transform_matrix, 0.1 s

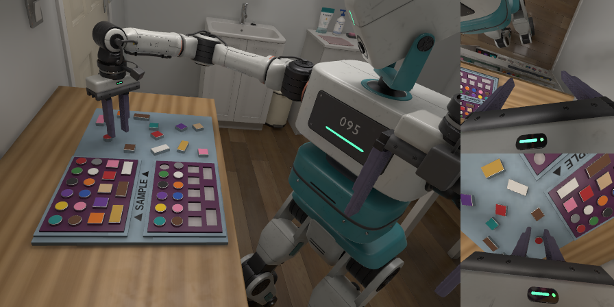R 480 -474 64, -1 1 -100, 95 31 -1, 34. L 320 220 264, 0 0 -100, 0 100 0, 128. Base. Camera 690 287 562, -53 -62 -58, -82 55 15
right matrix: -0.313 0.950 -0.011 0.480 0.950 0.313 0.010 -0.474 0.013 -0.007 -1.000 0.064; gripper: 0.034
left matrix: -1.000 0.000 0.001 0.320 0.000 1.000 -0.001 0.220 -0.001 -0.001 -1.000 0.264; gripper: 0.128
base: 0.000 0.000 0.000

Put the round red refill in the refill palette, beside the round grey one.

right matrix: -0.313 0.950 -0.003 0.499 0.950 0.313 -0.001 -0.503 0.000 -0.003 -1.000 0.057
left matrix: -1.000 0.000 0.000 0.320 0.000 1.000 -0.001 0.220 0.000 -0.001 -1.000 0.264
